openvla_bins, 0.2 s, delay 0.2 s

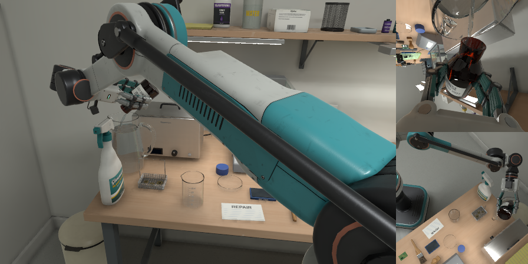R -200 -127 994, 73 10 67, -43 -70 57, 69. Camera 583, 2 -91 -41

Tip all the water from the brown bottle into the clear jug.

128 128 128 128 128 127 114
